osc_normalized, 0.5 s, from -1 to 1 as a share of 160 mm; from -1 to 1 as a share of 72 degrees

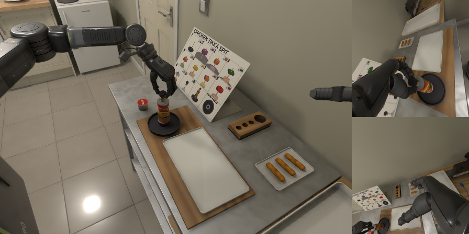R 505 -257 504, 28 77 -57, 81 -51 -29, 96, tips 15 -12 123, 21 106 124, 4 106 125, -13 107 122, -28 104 102. L 547 246 193, 0 0 -100, -45 89 0, 24, tips 16 -27 124, 23 -66 125, 6 -65 125, -10 -43 56, -22 -42 51. Camera 189 -271 675, 45 55 -70, 78 -62 2

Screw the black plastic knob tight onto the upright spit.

[0.002, -0.001, -0.001, 0.000, 0.000, 0.000, -1.00, 0.000, 0.000, 0.000, 0.000, 0.000, 0.000, 0.000, 0.000, 0.000, 0.000, 0.000, 0.000, 0.000, 0.000, 0.000, -0.002, 0.003, 0.000, -0.002, -0.001, -0.667, 0.82, 0.000, 0.000, 0.000, 0.000, 0.000, 0.000, 0.000, 0.000, 0.000, 0.000, 0.000, 0.000, 0.000, 0.000, 0.000]
